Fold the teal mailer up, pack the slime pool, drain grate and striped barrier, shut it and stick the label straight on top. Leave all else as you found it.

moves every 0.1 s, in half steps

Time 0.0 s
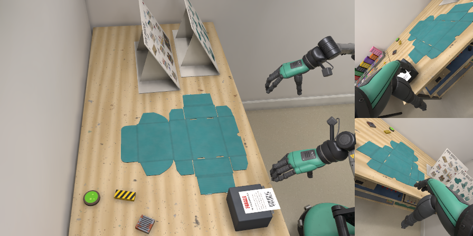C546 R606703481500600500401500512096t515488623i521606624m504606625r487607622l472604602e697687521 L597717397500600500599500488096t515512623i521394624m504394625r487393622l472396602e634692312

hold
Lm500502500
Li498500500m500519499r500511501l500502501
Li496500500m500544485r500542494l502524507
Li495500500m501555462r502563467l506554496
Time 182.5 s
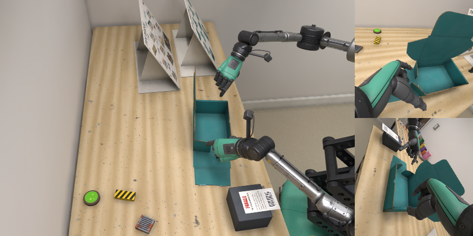C546 R550712490474596495455483412021t515522625i515573626m507543576r490540566l478539560e646688547 L546719430516570569597478500072t515512623i515395624m507456575r490460566l479461560e623686336

Rt500477502i502523502m498517537r499505532l502497517
Rt500470499i502528499m497548547r496535553l498515542
Rt501475496i504519497m498559534r498559546l493549544
Rt501486497i504512497m500546513r499556522l492562525
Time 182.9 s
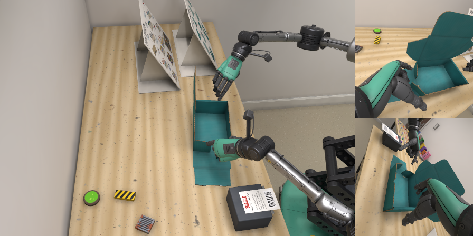C546 R550712490474596495455483412091t515490624i519599626m503593626r487582623l474568608e646688547 L546719430516570569597478500072t515512623i515395624m507456575r490460566l478461559e623686336

Rm500520500r501530504l494546502
Rm500507499r500514498l500520495
Rr500508498l500509495
hold
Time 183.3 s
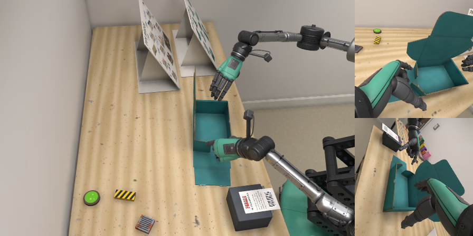C546 R550712490474596495455483412096t515488623i521606624m504606625r488605622l472602603e646688547 L546719430516570569597478500072t515512623i515395624m507456575r490460566l478461559e623686336

hold
Rr500501500l500501500
Rl501499501
Rl501500500
hold
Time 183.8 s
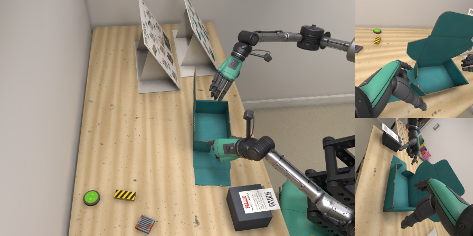C546 R550712490474596495455483412096t515488623i521606624m504606625r488607621l472604602e646688547 L546719430516570569597478500072t515512623i515395624m507456575r490460566l478461559e623686336

Rl500501500
hold
R500500500500502500500t500507502i500498501m500497501r500497500l499498501 Lt500498501i500507502
R501504493500512496500t500512501i500493501m500491500r500492500l500493504 L503500501495504512500t500493502i500514502
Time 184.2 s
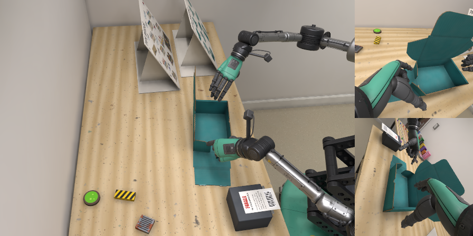C546 R550712490474596495454483413096t515491624i521605625m504604625r488605621l472603603e646688547 L546719430516571569598478500069t515511623i515399625m507456575r490460566l478461559e623686336

R504510487500526491500t500515501i500489501m500488500r500488500l500492504 L504500503488510526500t500488501i500516497
R507510483499534489500t499511500i500487500m500488500r500488500 L504500504483514533500t500488501i500512494
R507512483499534489500t499511500i500488500m500488500r500488500l500493503 L503498505482514536500t500491499i500510487
R505512484499534489500t500512500i500488500m500488500r500488500l500491503 L503498505482514536500t500492495i501511486
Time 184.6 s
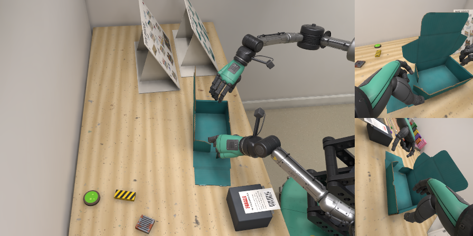C546 R551714487482598500434488426066t515507625i521588625m504588625r488589621l472593608e646687547 L546719431503581559600502492045t515497624i516418616m507456575r490460566l478461559e624686335

R505514482499536489500t500513500i500488500m500488500r500488500l500487502e494488496 L504500504484514535500t500490488i501510489
R505512482499536489500t500510500i500488500m500488500r500488500l501486501 L504502504483514533500t500489484i500503495
R507510483501534488500i500497500m500498500r500494500l500493500 L504502504483514533500t501491487i500502499
R507512483501534488500t500498500i500499500m500499500r500499500l500500499 L505502506484514535500t500496499i500503499r500500499
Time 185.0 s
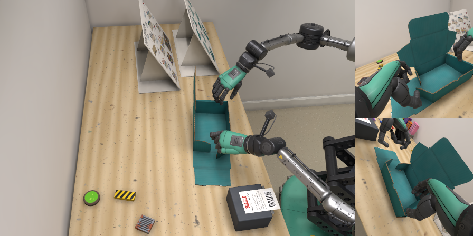C546 R553717483491600503417494445044t515518625i521577625m504578625r488577621l472579609e644685546 L546720432488586549595524481029t516484608i516425608m507456575r490460566l478461559e625686334

R505512484499536489500t500501500i500498500m500498500r500498500l500498500 L504502504484514535500t500495504i501509498m500500497r500499498l501500498
R505512484499536489500t501511498i500492499m500495499 L504502504484514535500t500498498i500499500m500501500r499500500l501500500
R505512484499534489500t500501500i500499500m500499500r500499500 L504502504483514533500t500500495i499497501r500500501e504498496
R505512484501534488500t500506499i500496500m500498500r500499500 L506502504483514533500m500500501r500500501l500500501
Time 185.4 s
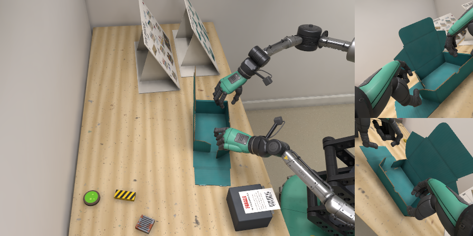C546 R554720480500600503406501467037t515522624i521574625m504575625r488576621l472577609e641685543 L546720432471587540584543467026t516482608i516426608m507457574r490460566l479461559e627687333

R504514487501534488500t500496500i500502500m500500501 L504502504484514535500t500500498i500499500
R504510487499530489500t500497500m500499500 L504504504485514532500
R505510487500526491500e485492483 L504504503487512527500
R504506491499520494500 L504500503491508518500
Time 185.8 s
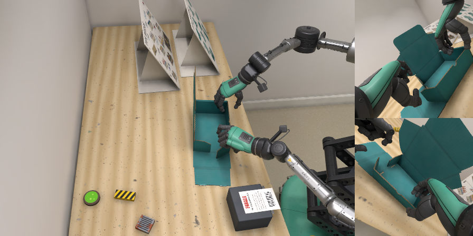C546 R556723477509600502401509487040t515520624i521574625m504574625r488575621l473577609e637684538 L546721433456583534570555455025t516481606i516426608m507456574r490460566l479461559e628688332

R502504495500512496500 L503500501495504512500
R501500497501506497500 L500498500496502506500
L500500500
hold
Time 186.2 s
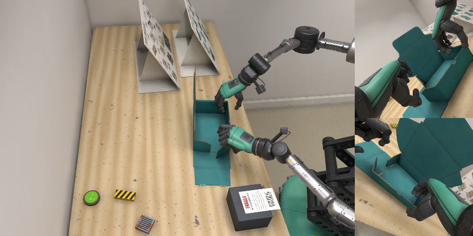C546 R556723476510599501401511491040t515519624i521575625m504574625r488575621l473577609e636684537 L546721433454582533567557453025t516481606i516426608m507456574r490460566l479461559e628689332

hold
R500520500t500504500i500496500m500495500r500495500l500496500
R500540500498502501500
R502552499t500504500m500495500r500495500l500496500
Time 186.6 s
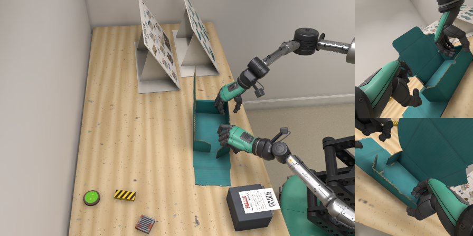C546 R556728476510599501401510492033t515523624i521571625m504570625r488571621l472574609e637686537 L546721433454582533567557453025t516481606i516426608m507456574r490460566l479461559e628689332

R500546500t500504500i500496500m500495500r500495500l500495500
R500530500m500495500r500495500l500495500
R500510500t500503500i500496500m500495500r500495500l500495500
Rt500503500i500496500m500495500r500495500l500495500
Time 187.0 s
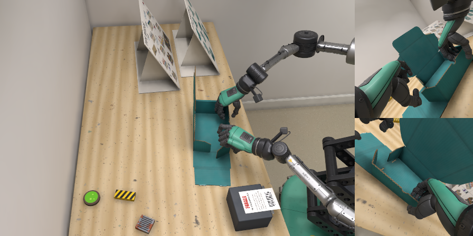C546 R556734476510599501401510492024t515526624i521567625m504564625r488565622l472568609e637689537 L546721433454582533567557453025t516481606i516426608m507456574r490460566l479461559e628689332

Rt500504500m500495500r500495500l500495500
Rt500504500i500496500m500495500r500495500l500494500
Rt500504500i501496500m500495500r500495500l500494500
Rt500504500m500495500r500495500l500494500
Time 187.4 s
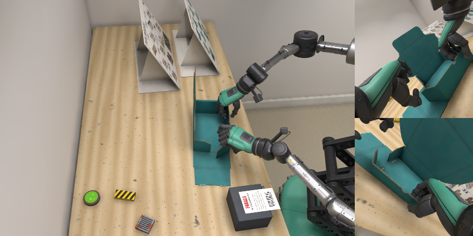C546 R556734476510599501401510492014t515531624i521562625m504558625r488558622l472560609e637689537 L546721433454582533567557453025t516481606i516426608m507456574r490460566l479461559e628689332

Rt500504500i500496500m500495500r500495500l500494500
Rt500504500i500496500m500495500r500495500l500494500
Rt500504500i500496500m500495500r500495500l501495500
Rt500504500i500496500
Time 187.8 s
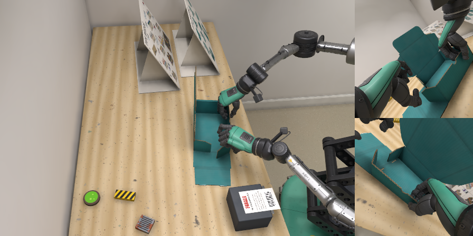C546 R556734476510599501401510492004t516535624i521558625m504552626r488552622l472554610e637689537 L546721433454582533567557453025t516481606i516426608m507456574r490460566l479461559e628689332

Rt499504500i500496500
Rt499505500i500496500
Rt499500500i500495500
Rt500502499i500498500r500499500l500499500
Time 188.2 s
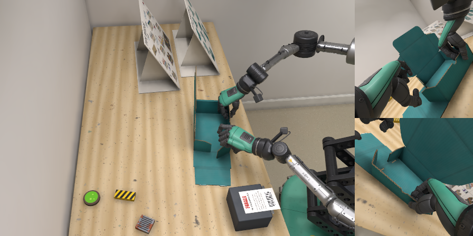C546 R556733476510599501401510492001t515536625i521553626m504552626r488551622l473553610e637689537 L546721433454582533567557453025t516481606i516426608m507456574r490460566l479461559e628689332

Rt501515495i499495498m501495498r500496500l500497500
R502500504t503528488i499489494m501492496 L502500504
R504500522500496500500t505535482i499484492m501489494 L512500521501494502500
R507500541500494500500t504533483i499484492r501495497 L524500539501490502500
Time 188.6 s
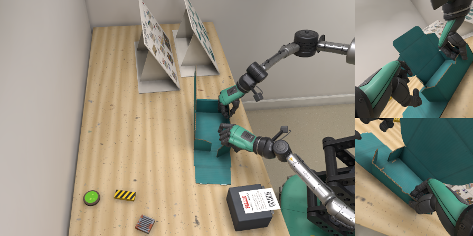C546 R556734479510599501401510491000t517539624i526552625m504551626r488549622l473550610e638689538 L548721435453582532568557455025t516481606i516426608m507456574r490460566l479461559e628690332

R510500551499494498500i496484492m501488494r501494497l500499500 L532498551500488500500
R510500551499494498500m500490495 L530498552498486501500
R510500547499494498500t501534482m499490494e526494530 L527498545500488500500
R506500539500494500500e521492525 L523498538500490500500
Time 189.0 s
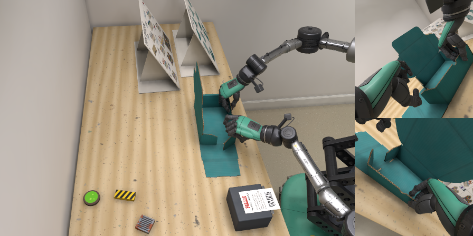C546 R558734489510599501402510486000t518539624i528551624m503550625r487549622l473549610e643689545 L553721445450582528572557461025t516481606i516426608m507456574r490460566l479461559e623696339

R505500529500496500500 L518498527500492500500
R504500518 L512500519
R503500510i492484492r501494497 L504500509500498500500
R500500504500498500500
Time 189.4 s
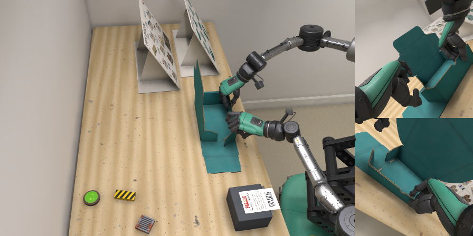C546 R558734493510599501402510484000t517539624i524552625m503550625r487549622l473549610e646688547 L555721448449582526573557463025t516481606i516426608m507456574r490460566l479461559e620699343

hold
hold
R500500500t502532483i499484492m502489494r502493497
hold
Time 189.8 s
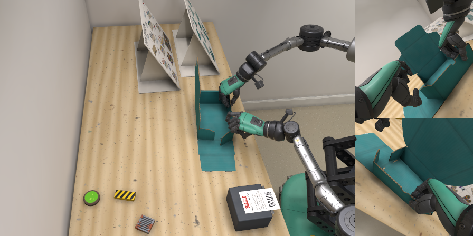C546 R558734493510599501402510484000t516540624i520553625m501550625r487547622l473549610e646688548 L555721448449582526573557463025t516481606i516426608m507456574r490460566l479461559e620699343

hold
hold
L501500502e506516504
Rt501532483m503489494 Le515542508
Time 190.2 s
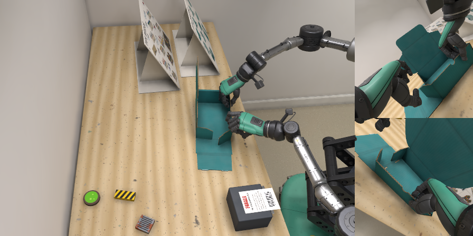C546 R558734493510599501402510484000t516540624i520553625m502550625r488547621l473549610e646688548 L556721448449582526573557463025t516481606i516426608m507456574r490460566l479461559e621700343

L501500502e522558513
Le527564518
Le529564522
Le531568527
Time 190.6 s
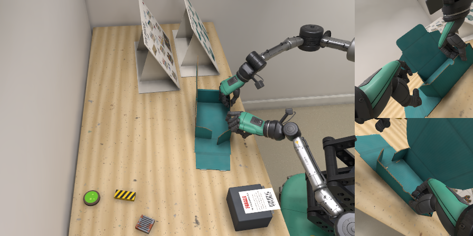C546 R558734493510600501402510484000t516540624i520553625m502550625r488546621l473549610e646688547 L555721448450582526573557463025t516481606i516426608m507456574r490460566l479461559e626712347

Le535570534
Rt500532484i500483492m503489494 Le540570540
Le544568547
Le545566554
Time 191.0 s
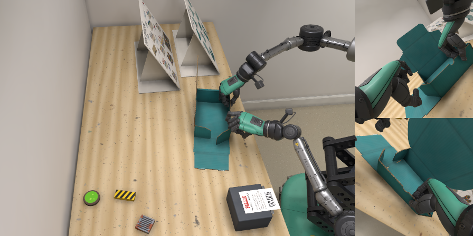C546 R558734493510600501402510484000t516540624i517553624m502550625r488546621l473549610e646688548 L555721448450582527573557463025t516481606i516426608m507456574r490460566l479461559e633726354

Le546564562
Le541550556
Rt499531483m503488493r501496498
hold
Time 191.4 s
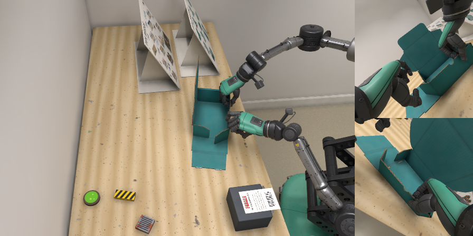C546 R558734493510600501402510484000t516540624i517553624m504550625r488545621l473549610e646688547 L555721448449582527573557463025t516481606i516426608m507456574r490460566l479461559e641736364

Rm502489494
Rt498531484m500490495
hold
R502506499 L498514501500502500500
R502512499 L492532502498506501500
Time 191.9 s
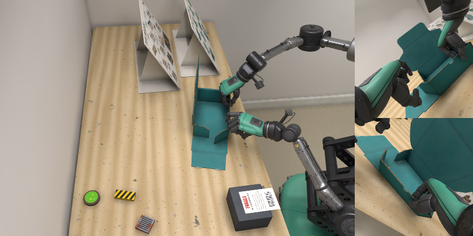C546 R558734493509600502402510484000t516540624i517553624m506550625r488545621l473549610e646688547 L555723448450582527573557462025t516481606i516426608m507456574r490460566l479461559e641736364

R502514499 L487546502498508501500
L487548500500510500500
L487550500500510500500
L485548501500510500500
